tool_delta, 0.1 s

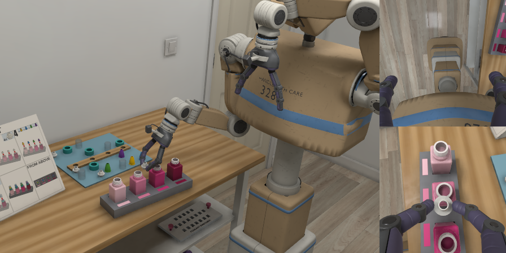R -101 833 1376, -45 84 -30, -55 1 84, 23, tips 0 -19 146, 0 20 146. L 230 464 1173, 0 100 0, -72 0 70, 126, tips 0 75 146, 0 -74 147. Base. Camera 973, 3 44 90, 100 -7 0

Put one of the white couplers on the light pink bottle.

R501501501500500500486t500504499i500492498 L500500500500500500500 B500500500
